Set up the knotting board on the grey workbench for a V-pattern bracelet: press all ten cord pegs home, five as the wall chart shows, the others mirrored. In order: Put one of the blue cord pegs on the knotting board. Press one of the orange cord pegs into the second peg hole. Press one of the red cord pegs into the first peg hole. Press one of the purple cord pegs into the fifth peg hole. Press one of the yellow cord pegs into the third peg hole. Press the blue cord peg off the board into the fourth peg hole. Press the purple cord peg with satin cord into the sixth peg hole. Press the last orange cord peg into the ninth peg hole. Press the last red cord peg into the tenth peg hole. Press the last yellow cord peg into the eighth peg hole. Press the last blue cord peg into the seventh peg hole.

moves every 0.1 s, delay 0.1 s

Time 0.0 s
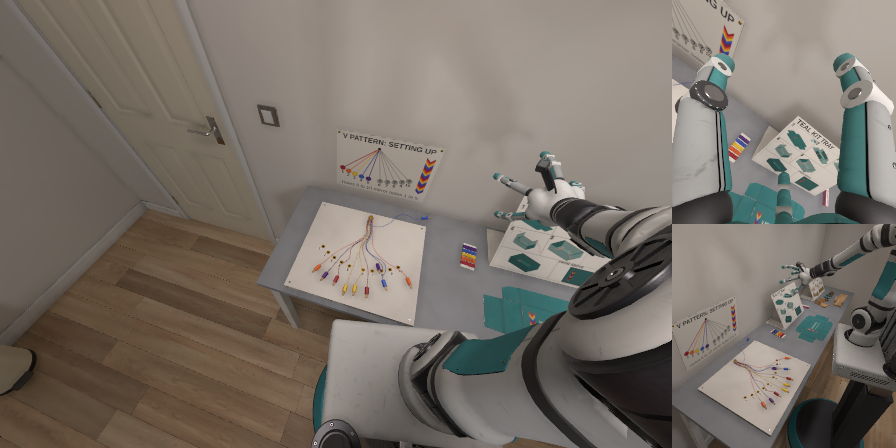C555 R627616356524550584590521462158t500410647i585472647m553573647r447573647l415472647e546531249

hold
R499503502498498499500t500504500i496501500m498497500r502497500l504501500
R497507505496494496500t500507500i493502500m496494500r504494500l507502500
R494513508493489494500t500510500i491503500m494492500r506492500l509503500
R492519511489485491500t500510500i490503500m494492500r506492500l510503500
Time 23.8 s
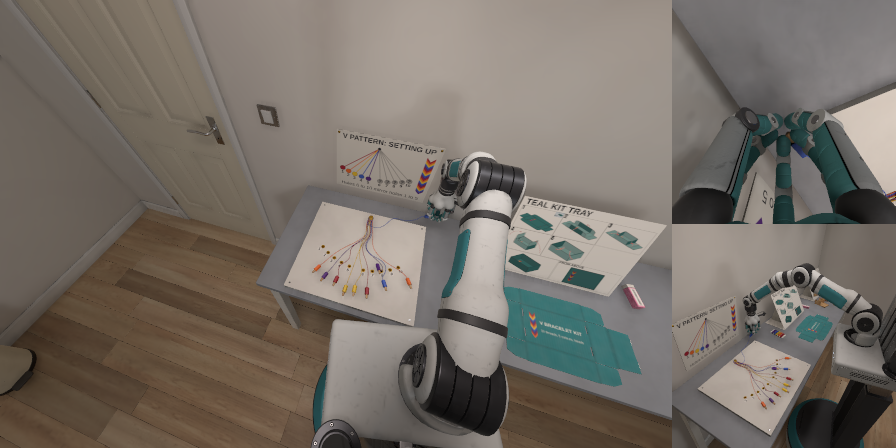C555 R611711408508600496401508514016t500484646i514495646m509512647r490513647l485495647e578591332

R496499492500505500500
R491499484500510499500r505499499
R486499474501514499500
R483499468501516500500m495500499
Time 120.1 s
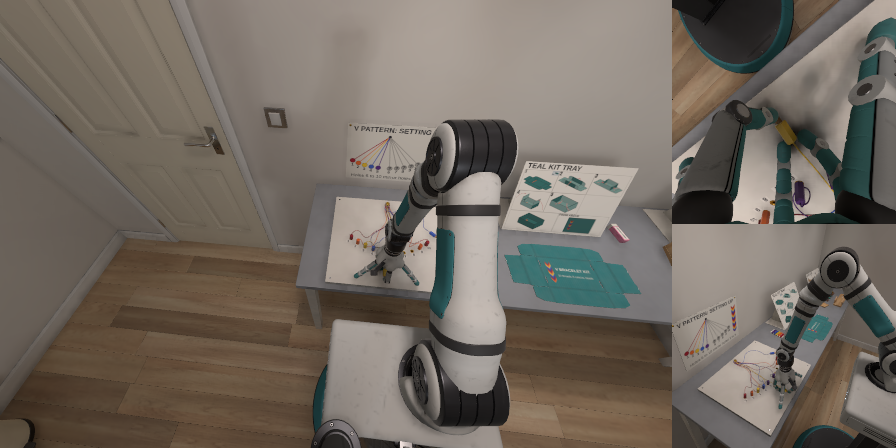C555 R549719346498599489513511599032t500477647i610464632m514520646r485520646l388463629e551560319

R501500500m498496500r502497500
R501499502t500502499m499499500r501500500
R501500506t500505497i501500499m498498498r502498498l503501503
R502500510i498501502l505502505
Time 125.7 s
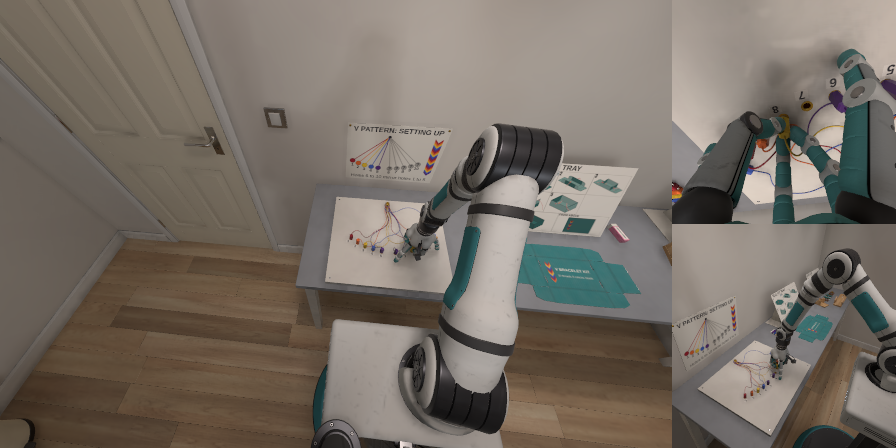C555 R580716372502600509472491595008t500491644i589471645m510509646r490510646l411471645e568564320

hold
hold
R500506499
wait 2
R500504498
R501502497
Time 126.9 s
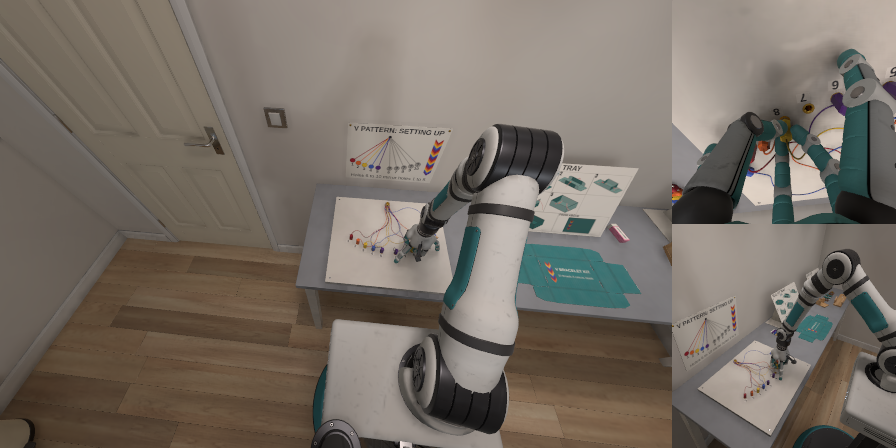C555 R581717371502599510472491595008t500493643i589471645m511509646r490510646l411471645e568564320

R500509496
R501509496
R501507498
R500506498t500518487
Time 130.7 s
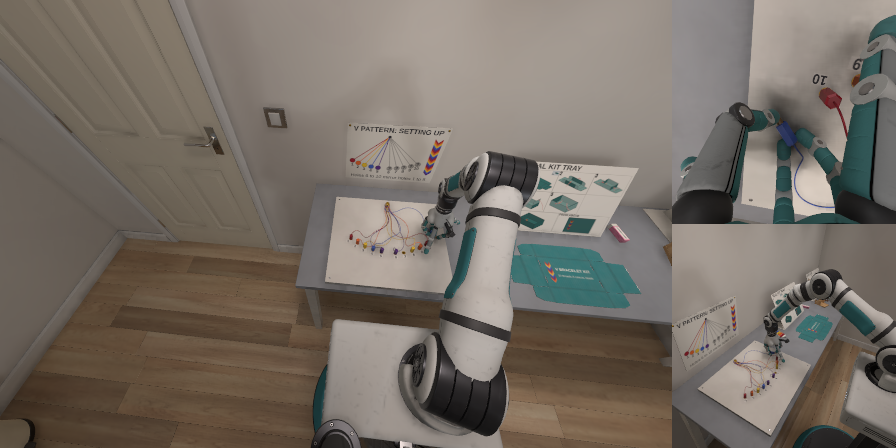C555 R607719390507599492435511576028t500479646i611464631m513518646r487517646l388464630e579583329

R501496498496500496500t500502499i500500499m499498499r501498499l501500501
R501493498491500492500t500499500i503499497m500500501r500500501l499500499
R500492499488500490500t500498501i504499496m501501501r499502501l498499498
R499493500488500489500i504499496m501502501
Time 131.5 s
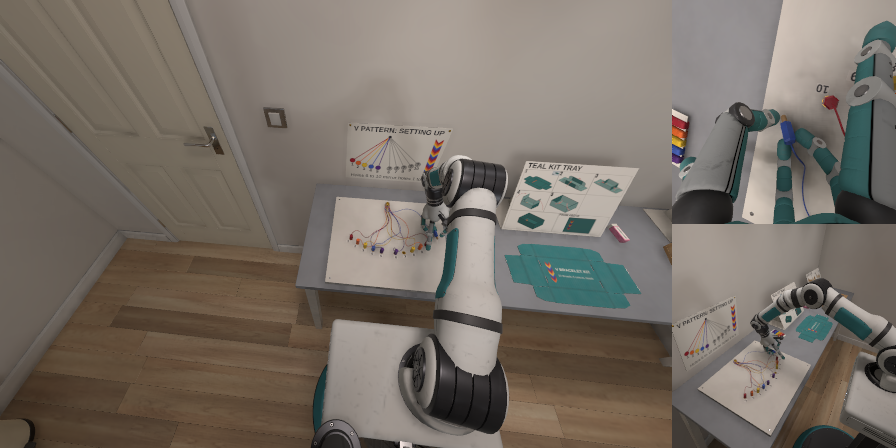C555 R608714390531588464443548567025t500479647i609465633m512517647r488517647l388463630e570594336

R497500503493500494500t500505500m497496500r503496500
R498501502t500505500m496495500r503495500
R499501501t500502500m499499500r500499500
R499501500t500504498i503499497m497497498r502497498l501500501
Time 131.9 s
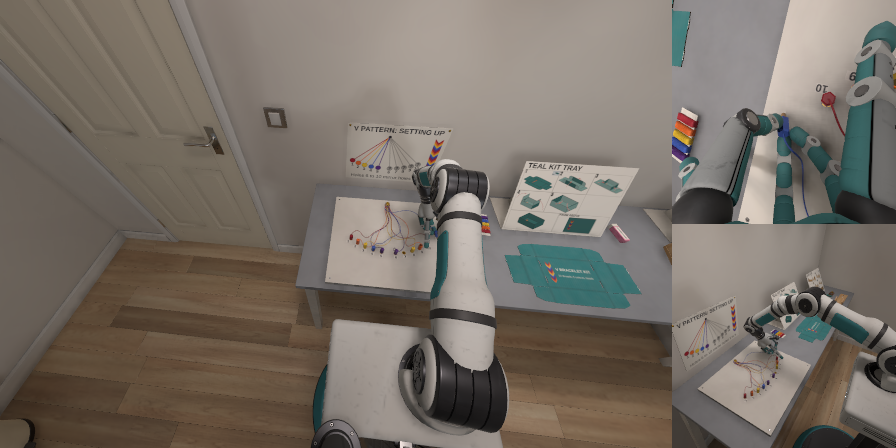C555 R607715391536584458446555564013t500485647i609465633m508512647r491512647l387463629e568600337

Rt500504497i500499500m498497497r503497497l504501504
Rt500505498i498500501m497496498r503496498l506502505
Ri498501502l506502505
Ri498501502l505502504
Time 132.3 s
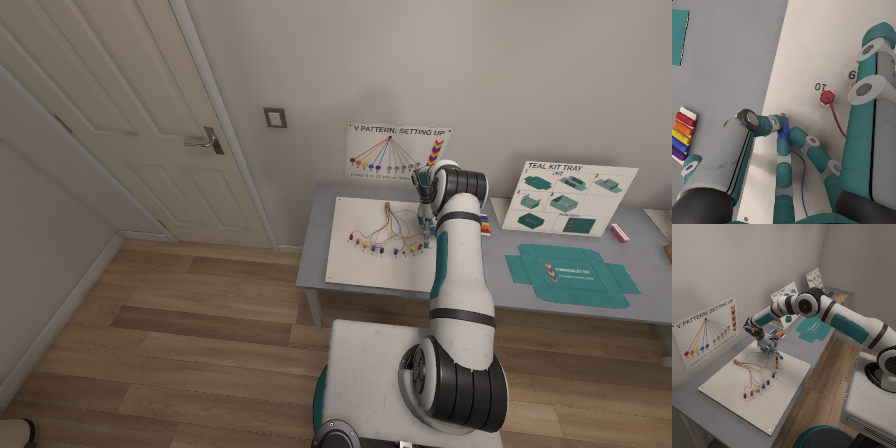C555 R606715391536584458446555564012t500486646i607465635m508511647r492511647l393465634e568600337

Ri496502503l506502504
Ri498501502l506502504
hold
R500498499t500505497i498500501m497496497r504496497l504501503
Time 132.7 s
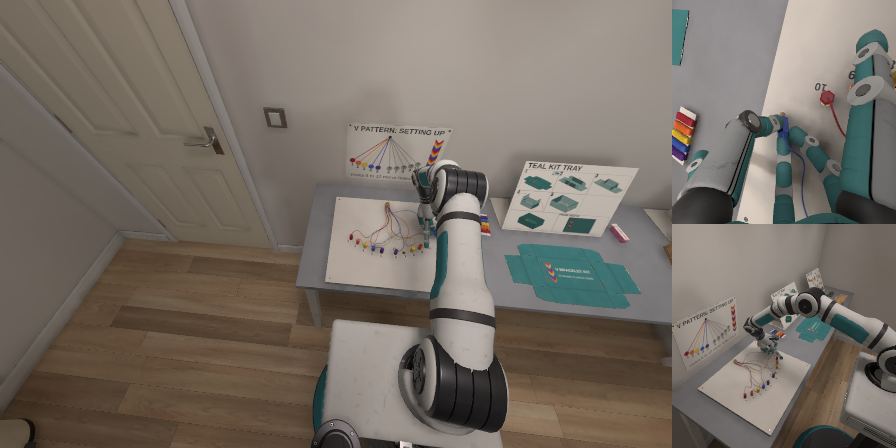C555 R606715391536584458446555564011t500487647i605466637m508511647r492511647l399467638e568600337

R498491497502500502500t500512492i500499500m493490493r508490493l502501501
R494482494505501506500t500520486i499500500m488484488r512484488l503501502
R488477489509503509500t500524483i497501502m486482485r514481485l505502503
R482478485511505511500t500523484l506502504
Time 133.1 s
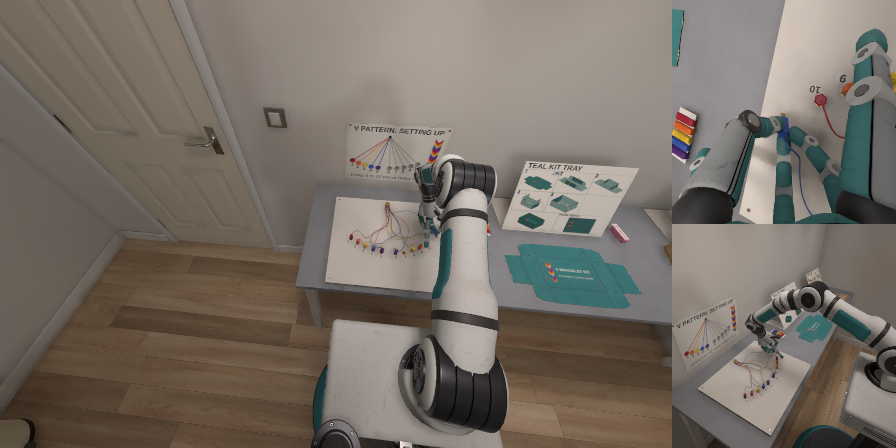C555 R603709389529589464443546568008t500488645i602466638m507509646r492510646l403468641e569588334

R477482482512506511500i494502504r515482485l506502504
R475487481512507510500i494502504m488486488r515481484l505502502
R473491481512508510500
R472494481513509509500i496502502r514480483
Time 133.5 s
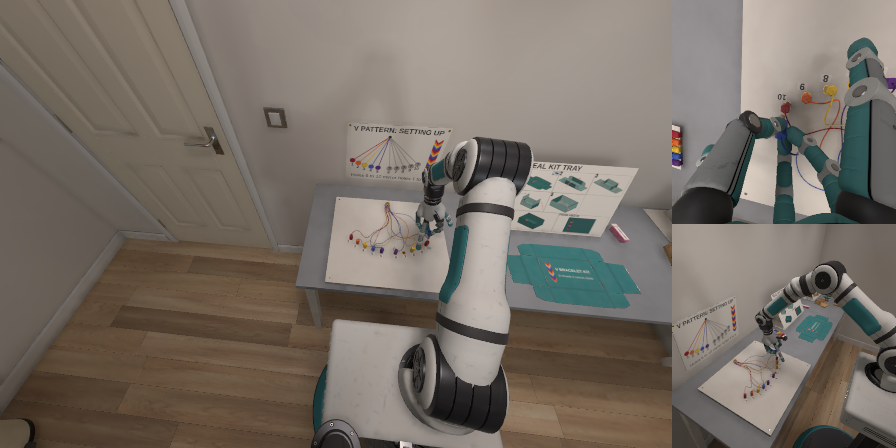C555 R592704382512597480445523580007t500489645i596468642m506508645r493511646l410471644e568570325

R472498480513509508500l501500501
R472500480512510507500
R471504480512511506500i496501502m488486488r514479483
R472507481512512505500
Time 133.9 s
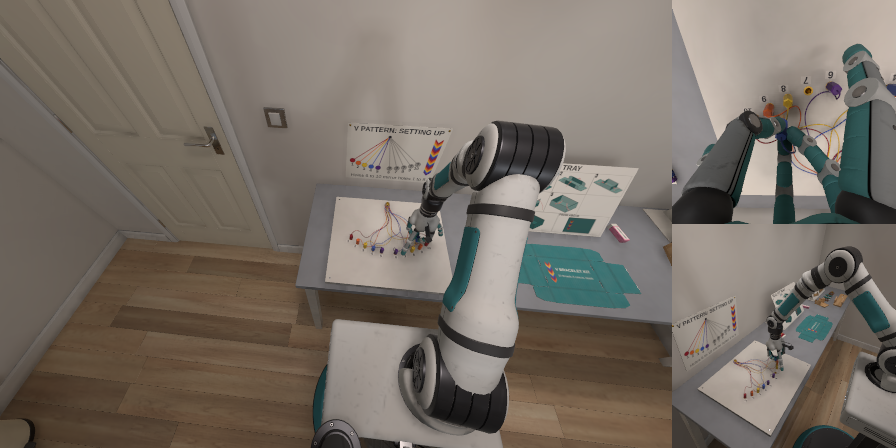C555 R579704374500600498457502590007t500489645i593470643m506508645r493511646l410471645e565559317

R479508485510510503500
R487507490507507502500t500522484i497501501m488484486r514480484
R494504494503504501500t500518487m490487489r511483487l501500500
R498501497t500515490m492489492r510486490
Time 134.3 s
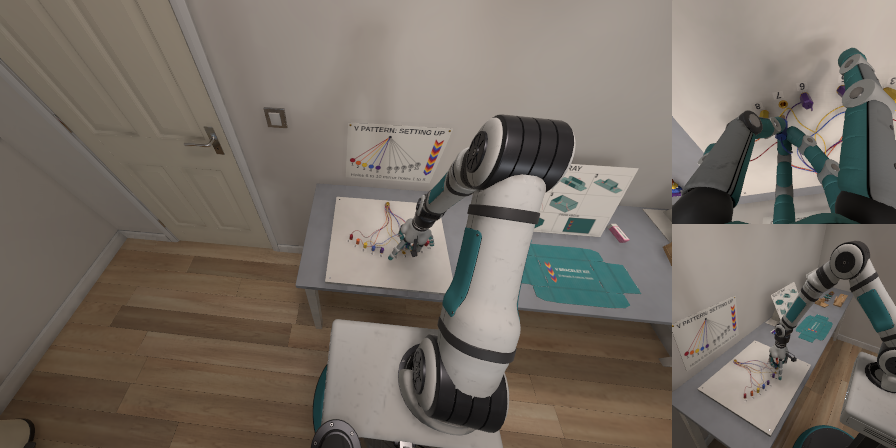C555 R572707370498600509468491594007t500489645i589471645m506508645r493511646l411471645e563557314

hold
Rt500516490
hold
hold
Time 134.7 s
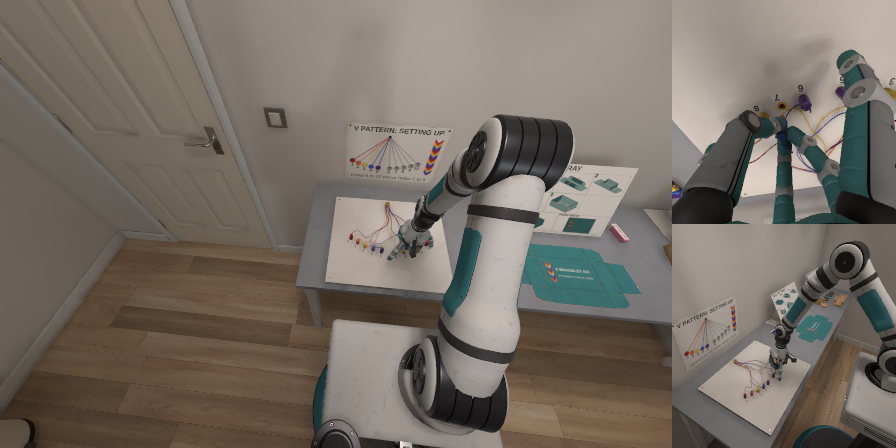C555 R572707370498600509468491594007t500489645i589471645m506508645r493511647l411471645e563557314

hold
R499507499499500497500
R497513499498500494500
R497513499498500495500
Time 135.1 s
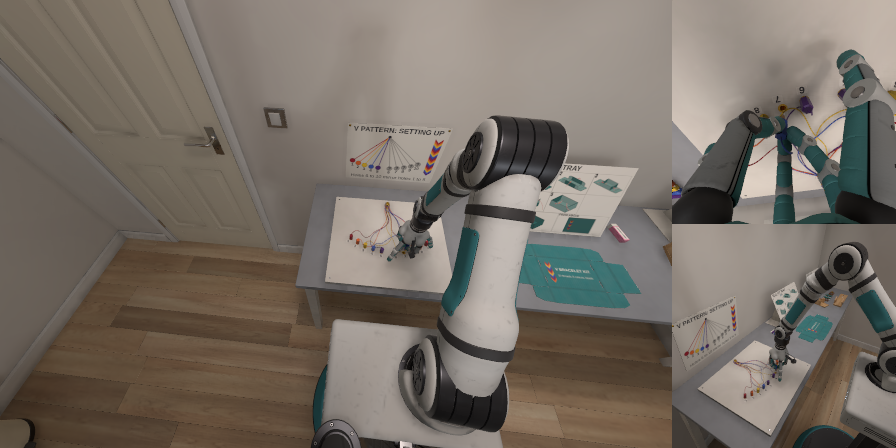C555 R571711370502600507468494595007t500488645i589471645m506508645r493511647l411471645e562559317

R499509499
R500507498
R501506498
R501506499
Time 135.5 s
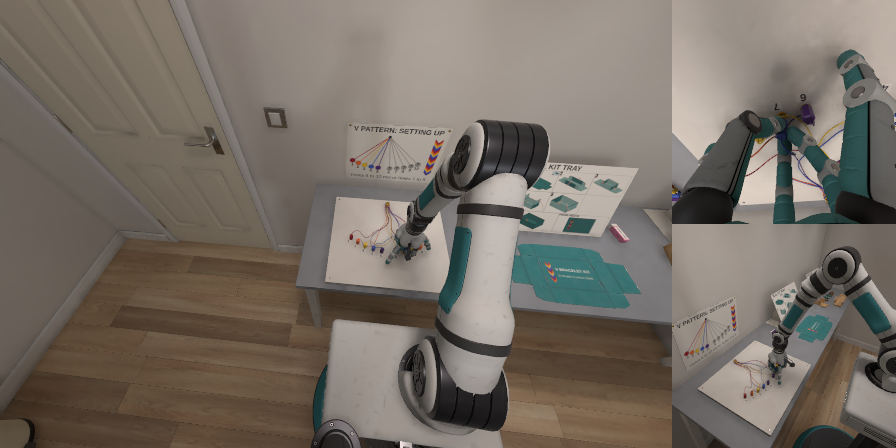C555 R571714370504600506468496595007t500489645i589471645m506508645r493511647l411471645e561561319

R501507499t500517489m491488491r510485489
R500508498t500520487m490487489r511483487
R500507497t500522485m488485487r513481486
R501508497t500523483m488484486r513480484
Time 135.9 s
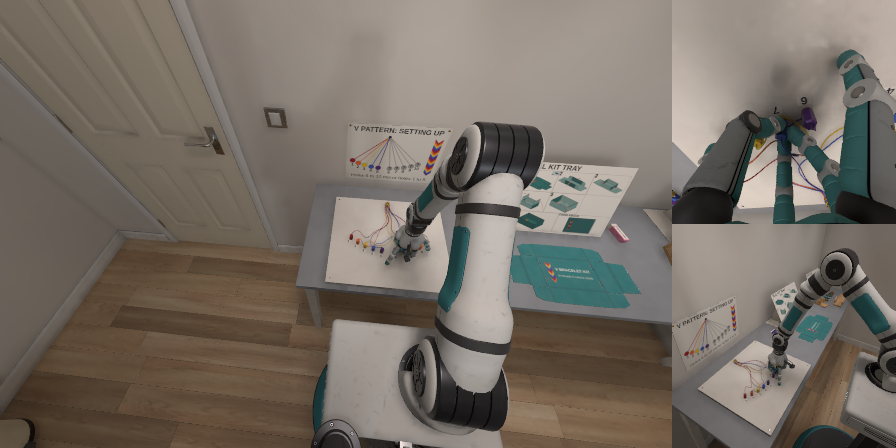C555 R571716370504600506468495595007t500489645i589471645m506507645r493511646l411471645e562563321

R501509498
Rt500522484
hold
hold
R501503498t500518487i503499499m491488489r511484487l497499499
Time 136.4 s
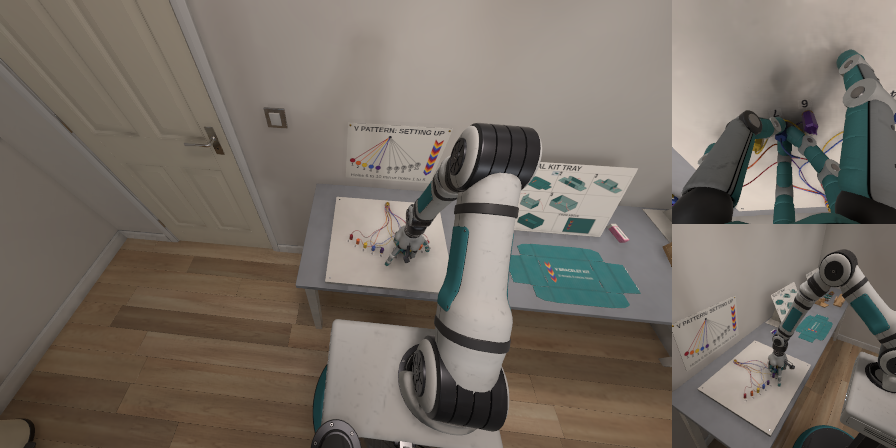C555 R571717370504600506468495595007t500489645i589471645m505507645r493511646l411471645e562564321

R501502498t500500496i511496494m501502497r501498495l488496494
R501501498t500484500i515495491m513518502r491511499l483495490
R501499498t500472503i517495489m516522503r487516501l485495490
R500493498t500472503i515495489m516522503r486517501l490497492
R502488498t500483502r489515502l492497493
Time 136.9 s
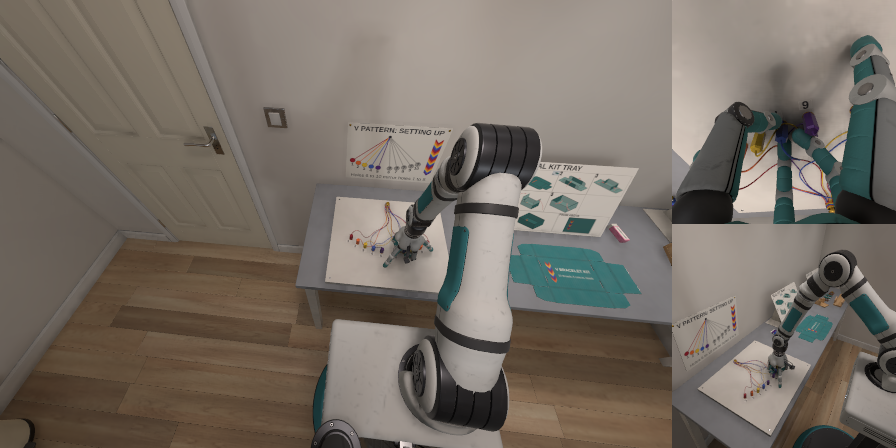C555 R571717369504600506468496595041t500470646i605466636m517523646r484522646l395466636e562563320

R508483494499500501500t500494500i506498495m505506500r494508500l493498494
R517478488497499503500r497504501
R526473480496497505500t500501500
R532471474496495508500
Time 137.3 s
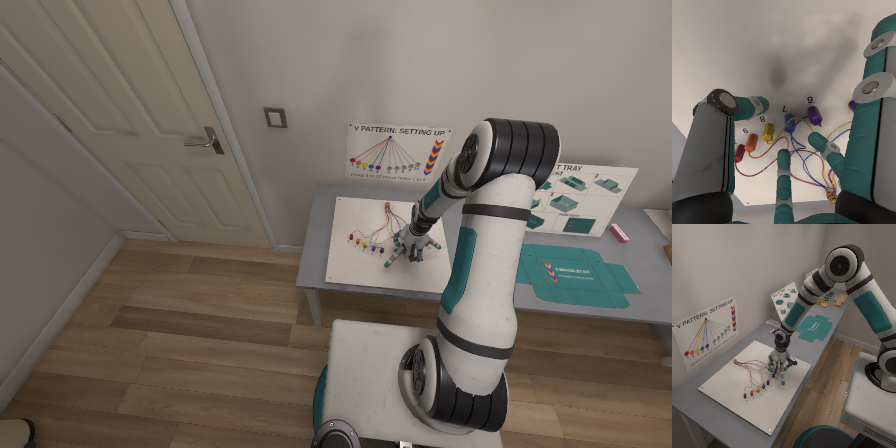C555 R576709365501600503467497594064t500459646i613463629m524532646r476532646l387463629e566556313

R534474470497494511500
R533478468499493514500
R529480470504493516500
R525480474509492516500
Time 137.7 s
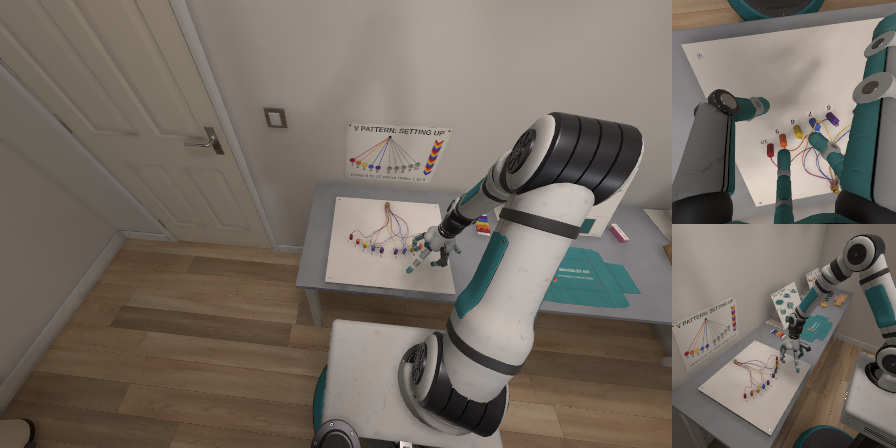C555 R590698351480598502458489590064t500460646i613463629m524532646r476533647l387463629e577550302

R522478480513492514500
R519476486516493511500
R518474490519494508500
R518472492520495506500
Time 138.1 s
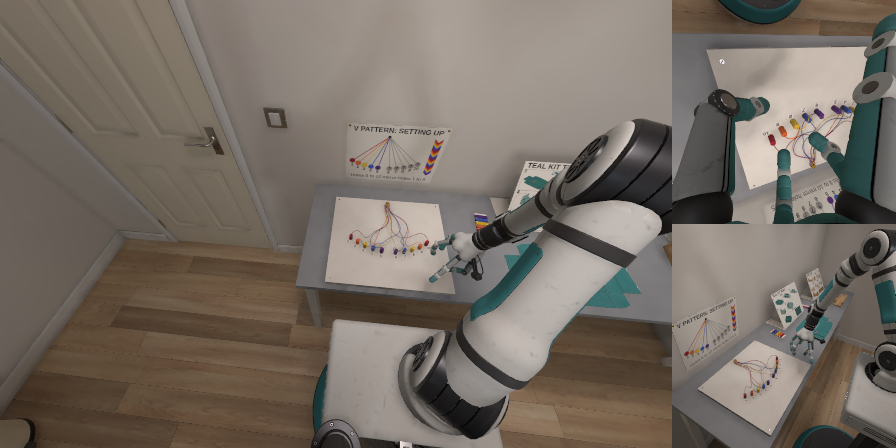C555 R598689346463591518454465582064t500460646i613463629m524532646r476533647l387463629e584546290

R519471494521496504500
R519471495521497502500
R517476497517498500500
R512483498512498498500
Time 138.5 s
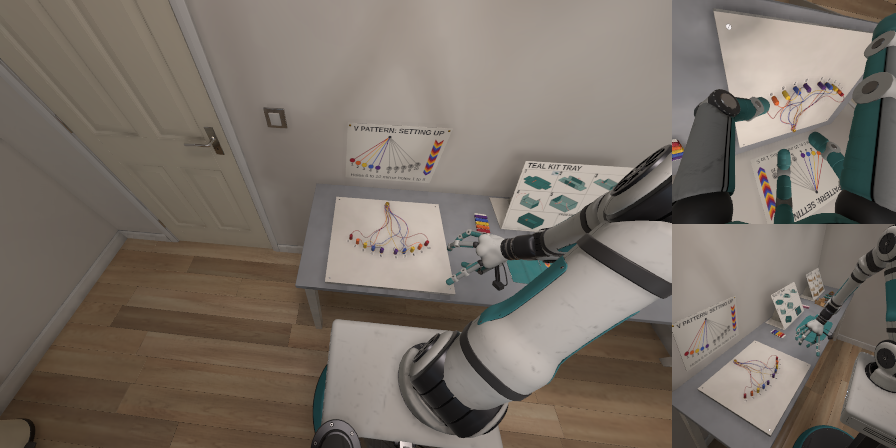C555 R606676345458580543452440564064t500460646i613463629m524532646r476533647l387463629e586543280

R506491498507499499500
hold
hold
hold
